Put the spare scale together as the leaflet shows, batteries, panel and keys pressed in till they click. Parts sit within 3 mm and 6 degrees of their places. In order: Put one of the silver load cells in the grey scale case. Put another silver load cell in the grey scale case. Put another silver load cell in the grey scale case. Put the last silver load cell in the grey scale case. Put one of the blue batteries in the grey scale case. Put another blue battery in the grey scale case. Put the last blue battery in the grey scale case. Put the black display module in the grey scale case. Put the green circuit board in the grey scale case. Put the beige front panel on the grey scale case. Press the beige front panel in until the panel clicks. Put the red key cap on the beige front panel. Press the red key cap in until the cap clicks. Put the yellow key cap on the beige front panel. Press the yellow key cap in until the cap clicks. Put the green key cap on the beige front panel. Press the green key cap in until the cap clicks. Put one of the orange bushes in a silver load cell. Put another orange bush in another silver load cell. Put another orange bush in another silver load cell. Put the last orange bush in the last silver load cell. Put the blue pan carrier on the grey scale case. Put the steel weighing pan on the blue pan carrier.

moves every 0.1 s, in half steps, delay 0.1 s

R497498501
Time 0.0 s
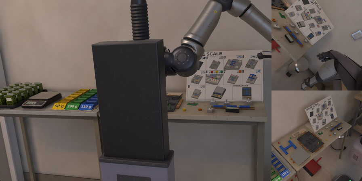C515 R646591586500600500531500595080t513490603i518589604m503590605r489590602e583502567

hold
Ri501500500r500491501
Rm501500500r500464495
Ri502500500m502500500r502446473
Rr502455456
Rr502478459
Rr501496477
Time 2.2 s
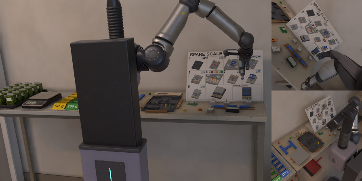C515 R621591619500600500530500595080t513489603i520589604m505590605r491534555e559502599

hold
hold
R507494522500514500500t500505501i500492501m500495500
R518492539500528500500t500512501i500485501m500488500
R530492559500540500500t500511501m500488500
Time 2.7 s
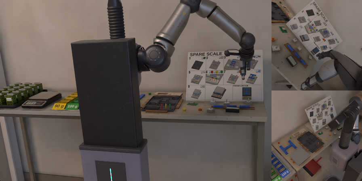C515 R622591619500600500531500595080t513490603i520587605m505589605r491534555e559502599

R532494572500546500500t500513500i500489500m500488500
R533496577501550498500t500506500i500496500m500494500
R535498578501552498500t500505500i500496500m500495500
R535502578501552498500i500499500m500499500
R535508578500552500500t500513500i500494500m500495500r500500499e482540572
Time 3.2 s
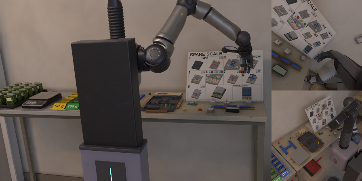C515 R628590632500600500558500581055t513505604i520572605m505574605r491534555e555505611

R533520577500552500500t500503500i500499500m500497500r501500500
R533536574501552498500t500512499i500493499m500493499r500500499
R531560569501552498500t500496500i500502500m500499500r500500501
R529580564501552498500m500501500
R526602557501552498500
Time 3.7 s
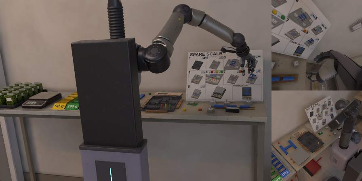C515 R635595646500600500583500556040t513515604i520566605m505568605r492534555e552516626

R521618550501552498500
R516628538501548498500
R512630529501544498500
R507614517501534498500
R501592510501526498500
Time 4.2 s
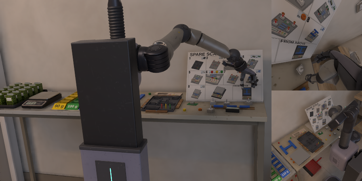C515 R640617656500600499597500526049t513509605i520570605m505570605r492534556e552540639

R498556504
R498528499
hold
hold
R498498499
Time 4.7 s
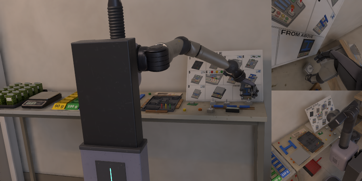C515 R641629657501600500599500515049t513509605i520570605m505570605r492534556e552552641

hold
hold
hold
hold
R499496497
hold
hold
R498498499
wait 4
R496496498
hold
hold
R496496498
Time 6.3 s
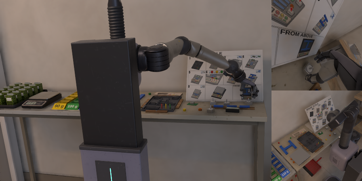C515 R641629657501600500599500515049t513509605i520570605m505570605r492534556e552552641

hold
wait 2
R501514498t500508500i500492500m500492500
R503530495501500503500t500512500i500488500m500488500
R503538495t500512500i500488500m500488500
R500534496t500506500i500494500m500495500
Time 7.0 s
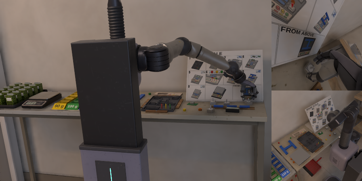C515 R641632656500600500599500515033t513516605i520562606m505562605r492534556e552553641

R499522497t500504500i500496500m500495500
Rt500502499m500499499
R498506499t501508498i500495499m500496499r500500498
Rt501510497i499495498
Rt501512497i499493498m500495499r500500497
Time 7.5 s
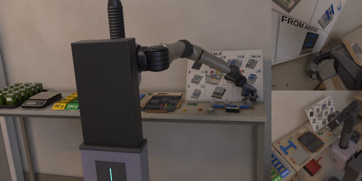C515 R641636656499600500599501515026t513519604i520558606m505558605r492534555e554556640

R497496501t501513497m500494498
R494478499501498498500t501514497i499492498r500500498e500474500
R487454500499494497500t501515497m500493498r500500498e492448502
R461428502499486497500
R430416503499478497500r500500498
R395424505500470500500
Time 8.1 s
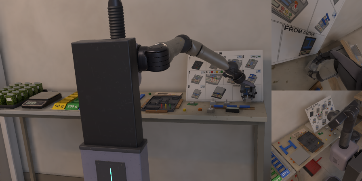C515 R639629656500600500598500519025t513520605i520558605m506558605r492534551e553550640

R370440505499464502500t501515496r500500498e440372488
R355462508499462502500e411412505
R349480514497460501500r500501498e382460525
R347490522498458499500e372486531
R350494530498458499500e383486519
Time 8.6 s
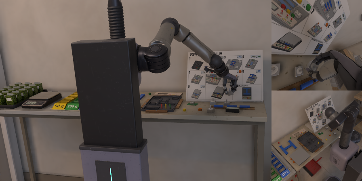C515 R613620659500600500591500541025t513520604i520558605m506558605r492534549e539528641

R355496538500458500500e403472502
R359498547500458500500r500501499e424462489
R364498559500458500500e442456480
R369500570500456500500e458456477
R374500582500456500500e477458476
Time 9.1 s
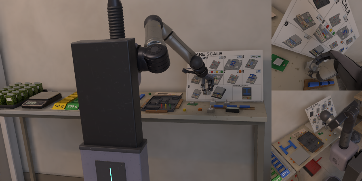C515 R586620667501600500576500565025t513520604i520558605m506558605r492536547e520524642

R382500593499456502500e493464478
R389498601499458502500e509470482
R396498610499458502500e523480487
R403502613502460501500e524496497
R408512616502462501500
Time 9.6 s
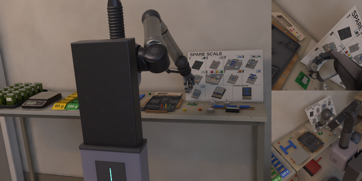C515 R564620686501600499554501584025t513520604i520558605m506558605r492536547e517517638

R418530610502464501500
R429548598502466501500
R448558572502472501500
R466558546500480500500
R481542522
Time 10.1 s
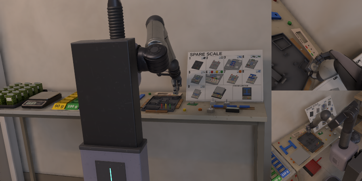C515 R550628706500600500534500594025t513520604i520558605m506558605r492536547e522524642

hold
hold
hold
hold
R504500497502502501500
R506500497502504501500
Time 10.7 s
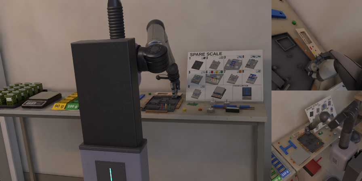C515 R548632708500600499531500595025t513520604i520558605m506558605r492536547e522529644

R506502497
R504504497500504500500t502515496
R501508498
R501510498
R499510497
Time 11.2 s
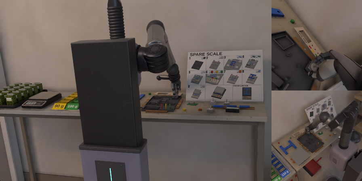C515 R549633707500600500533500594025t513520604i520558605m506558605r492536547e522530645

R499508497
R498504499
hold
hold
R498500499t501511498i500494499m499494499
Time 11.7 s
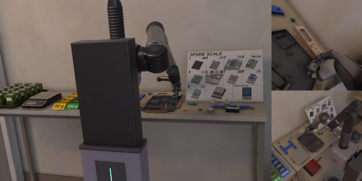C515 R549635707500600500533500594025t513520604i520558605m506558605r492536547e522532645

R498502499t500504500i500498500m500498500
Rt500499500i500501500m500501500
Rt500498500i500502500m500503500
R498492499t500497500i500504500m500504500
R499480497t500496500i500504500m500505500
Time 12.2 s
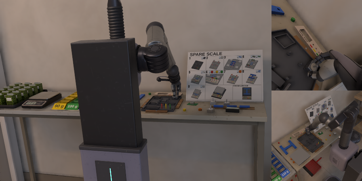C515 R549635707500600500533500594029t513517605i520559606m505559605r492536547e522532645

R504458484t500491500i500510500m500512500r500499504
R513440464m500509500r500498505
R526440430500498500500r500498506
R542450400500496500500r500499505e500436466
R558470379e506450472
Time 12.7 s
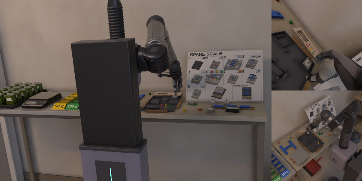C515 R552627701500600500533500595048t513509605i520569606m505570605r492534553e523524642

R572484375500496500500
R589492382
R604498395500496500500
R622498413
R631500430498496499500
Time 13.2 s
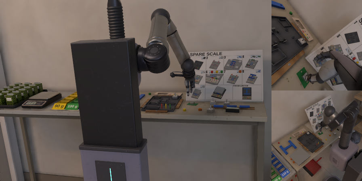C515 R568624679500600500530500595049t513508605i520570606m505570605r492534555e529517637

R635506448e614516466
R628514460e603528469
R603524474500498500500e580540482
R572532484e558542493
R539528491e534534500
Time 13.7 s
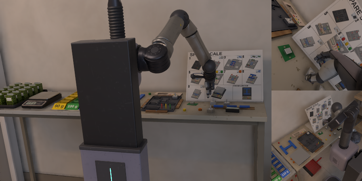C515 R592626670500600500528500596049t513508605i520570606m505570605r492534555e550520631

Re518520501
hold
hold
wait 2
R497498501500502500500
hold
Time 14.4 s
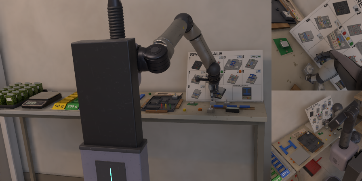C515 R596629669500600500528500596049t513508605i520570606m505570605r492534555e554524631

hold
hold
hold
Re530490470
Re559484441
Re582486415
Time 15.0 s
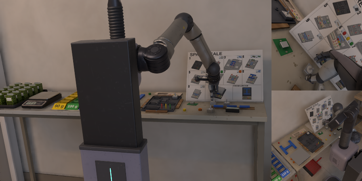C515 R596629670500600500529500596049t513508605i520570606m505570605r492534555e555524630

Re584494407
R498496499500500500500e575504411
R496496500e562510422
Re549514438
Re538514450
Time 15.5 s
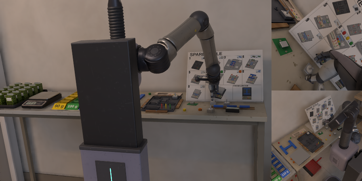C515 R596629669500600500529500596049t513508605i520570606m505570605r492534555e569523614

Re530514462
Re523512469
Re518510475
Re516510479
Re514510483
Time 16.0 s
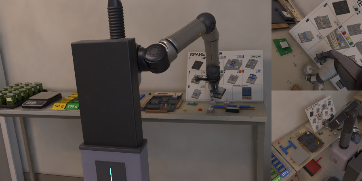C515 R596629669500600500529500596049t513508605i520570606m505570605r492534555e575525607

Re511508483
Re510508485
Re509508487
Re509508487
hold
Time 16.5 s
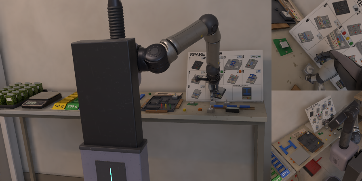C515 R596629669500600500529500596049t513508605i520570606m505570605r492534555e577526604

R498502499t500505500i500495500m500495500e509510487
R501516498499502497500t500512500i500488500m500488500e514522491
R504532497i500488500m500488500e516532495
R504538497498504499500t500511500i500494500m500492500
R501532498500502500500t500504500i500495500m500495500
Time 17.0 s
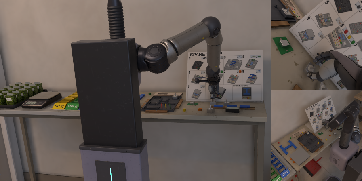C515 R596632669501600500530500595028t513518605i520559606m505559605r492534555e579529602

R498520499t500500499i500498500m500499500
R499514497t500505498i499495499m500497499
R498508499t501510497m500496498r500500498
Rt501512498i499495499m500495499
Rt501512498i499495499m500495499r500500497
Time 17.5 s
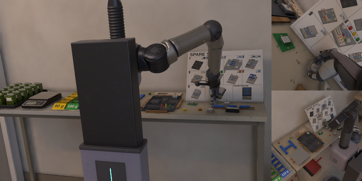C515 R597636669500600500531500595026t513519604i520557606m506558605r492534554e581533602

R496498500t501513497i499494498
R491480500t501514497i499493498m499494498r500500498
R475462500500498500500
R440454502t501515496i500492498m499493497r500500498
R404460501
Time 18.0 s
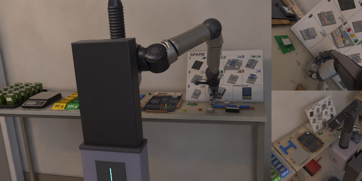C515 R595633669500600500530500595025t513520604i520557605m505558605r492534551e580531602

R376474503
R361486509t501514497r500501498
R355494517e468482546
R352498525e462490562
R354498535e451494574
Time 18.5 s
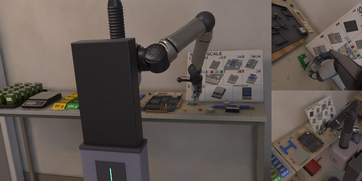C515 R571629671500600500530500595025t513519604i521557605m505557605r492535549e574524606

R358498549t501515496r500501499e437496587
R366500564e425500593
R373500579e412502596
R384500592e402506593
R396500605e394510588
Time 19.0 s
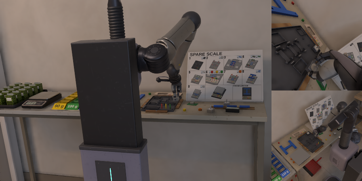C515 R545629682501600500530500595025t513520604i521557605m505557605r492536548e562523623

R405500613e388514581
R413498619e383522573
R421500621e386530564
R431504615e396540553
R445510593502500501500e420546543
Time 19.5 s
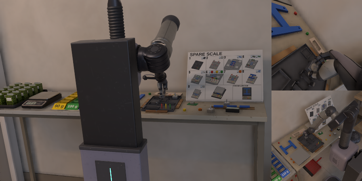C515 R528629705501600499530501595025t513520604i521557605m505557605r492536548e540525639

R459516569e447544531
R475514539
R488508518
hold
hold
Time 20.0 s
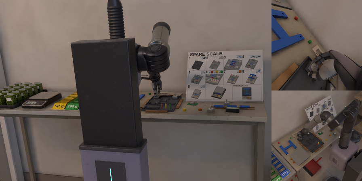C515 R521632716500600500530500595025t513520604i521557605m505557605r492536548e529533645

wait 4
R501498498
hold
R501498498
hold
hold
R503500499500504500500
R504504500500508500500
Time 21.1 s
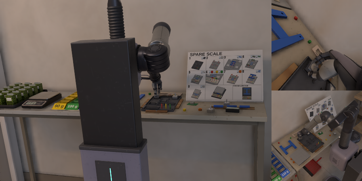C515 R522632716500600500530500595025t513520604i521557605m505557605r492536548e530533645

R504508500500508500500
R503510499
R499510497
R499508497
Rt502515496i498492498m500494498r500501499
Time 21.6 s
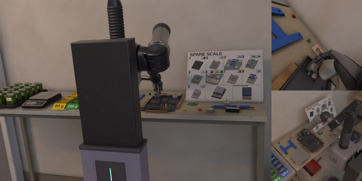C515 R523634716500600500534500594025t513519604i521557605m505557605r492536548e529534645

hold
hold
R498498499
hold
hold
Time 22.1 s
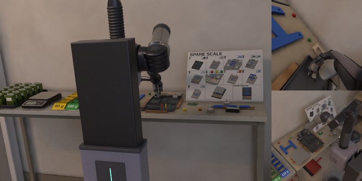C515 R523634716500600500534500594025t513519604i519557605m505557605r492537547e529535646

hold
R498500499t501511498i499494499m500495499
R498502499t500504500i500498500m500498500
Rt500499500i500501500m500501500
R498500499t500498500i500502500m500502500
R498492499t500497500i500503500m500503500
R501478498500502500500t500496500i500504500m500505500
R509454491500508500500t500491500i500510500m500511500r500499504
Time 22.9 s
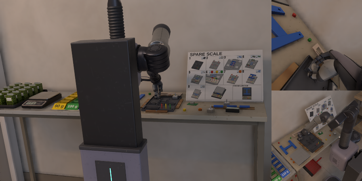C515 R523635716500600500534500594030t513517605i519559606m505559605r492537547e529535646

R523434483500518500500i500509500r500497505
R550428466500530500500r500498506
R575436449500540500500t500498500r500499505
R595454438500548500500r500500504
R605474432500552500500
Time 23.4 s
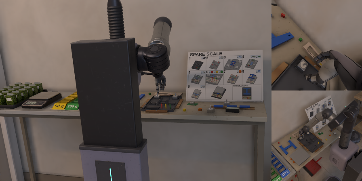C515 R529624712500600500546500589048t513508605i520569606m505570605r492534553e532525641

R608488431498552499500
R609494429498552499500
R609496429498552499500
R609498429501554498500
R609498429501554498500
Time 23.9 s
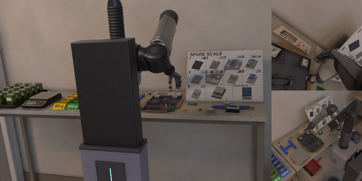C515 R550621699500600500573500568049t513508605i520569606m505570605r492534555e539519635

R609500429501552498500
R609498429500552500500
R609498429498552499500
R609498429498552499500e540500476
R609498429498552499500e540504476
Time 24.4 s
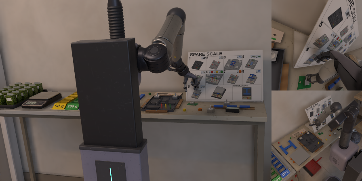C515 R572621686500600500593500538049t513508605i520569606m505570605r492534555e548517630

R609498429500552500500
R609498429500552500500
R609498429501552498500
R609500429499552497500
R605514432501552498500
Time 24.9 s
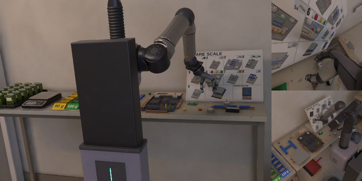C515 R593621672500600500600500503049t513508605i520569606m505570605r492534555e556518625

R596528436500550500500
R575544449500540500500
R550548466500530500500
R526536482
hold
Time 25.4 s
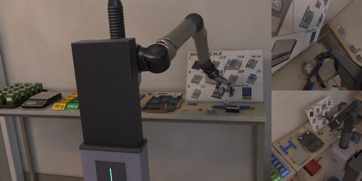C515 R611627661500600500596500473049t513508605i520569606m505570605r492534555e565526622

R501506498
hold
hold
hold
hold
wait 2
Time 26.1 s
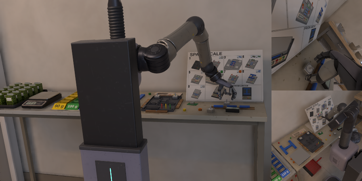C515 R613629660500600500595500470049t513508605i520569606m505570605r492534555e566528623

R496498500
hold
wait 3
R500514496500504500500t500508500i500492500m500492500
R503530495t500512500i500489500m500488500
R503538495t500512500i500488500m500488500
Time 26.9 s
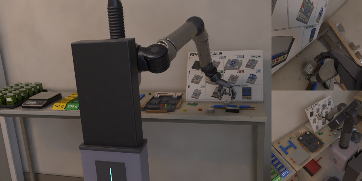C515 R612630660500600500595500469042t513511605i520566606m505567605r492534555e566529623

R502534496t500509500i500494500m500495500
R499522497t500504500i500496500m500496500e495516513
Rt500501499m500499499
R498506499t501507498i500494499m500496499r500500499
Rt501510497i500494498m500495498r500500497
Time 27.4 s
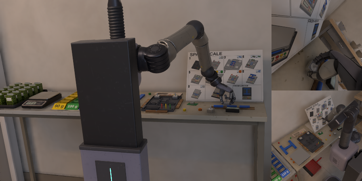C515 R613636659500600500595500468027t513518605i520558606m505558605r492534555e566533625

Rt501512497i499493498m500495499
R497496501t501513497i499493498m500494499
R495478502500496500500t501514497i499492498r500500498
R485458503500490500500t501515497m500493498r500500498
R459444512500478500500r500500498
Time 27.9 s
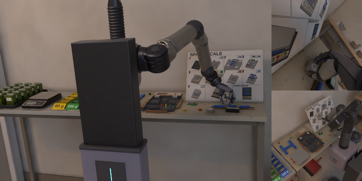C515 R613635659500600500595500469025t513519604i520557605m505558605r492534552e566533626

R429442518498466499500
R406458527498458499500r500500498
R392474533500452500500
R386488534500450500500
R384494533500450500500r500501498
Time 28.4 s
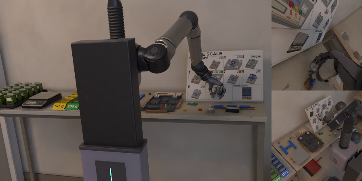C515 R598626664500600500600500493025t513520605i520557605m506558605r492534549e559522625

R383498532500450500500
R382498534500450500500
R383500532500450500500
R384500533500450500500t502515496r500501499
R384498533499450502500
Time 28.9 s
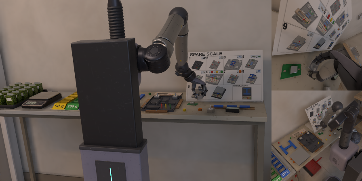C515 R576626671501600500596499526025t513520605i520557605m506558605r492535547e549517629

R384498533499450502500
R384498533500448500500
R385498531500448500500
R385498531502450501500
R387498532502450501500
